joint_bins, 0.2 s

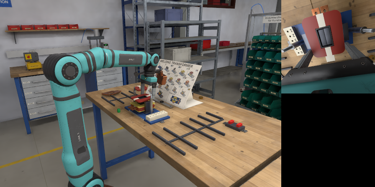R joints 2 -7 105 2 88 15, 560 -9 102, -11 4 -99, 29 96 1, 104. Base. Camera -354 -732 495, 72 62 -31, 64 -77 -3

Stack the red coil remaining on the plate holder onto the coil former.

128 128 133 128 123 128 217 128 128 128
